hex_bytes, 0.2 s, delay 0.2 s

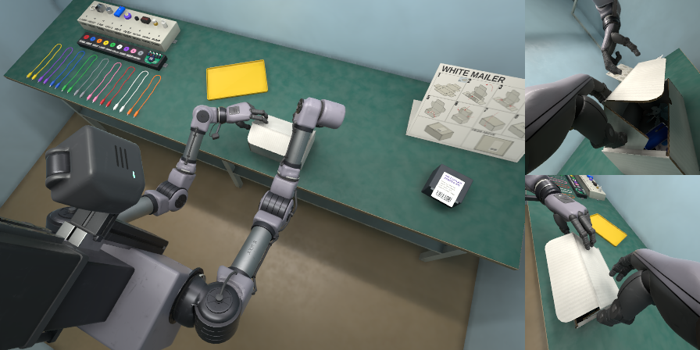R 51 899 540, -15 98 -13, -29 8 95, 68, tips 15 5 124, 24 88 125, 5 88 125, -11 40 66, -27 38 59. L -114 962 620, 59 80 9, -80 60 -5, 59, tips 15 -10 124, 24 -84 125, 5 -83 126, -11 -40 66, -27 -38 59. Base. Camera 1109, -9 92 38, 99 10 0

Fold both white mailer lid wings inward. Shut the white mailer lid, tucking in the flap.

8607E080585A91C9494A680080080080080080080080080080080080080080080080080080080080080065B800800800800800800800800800800800800800800800800800800
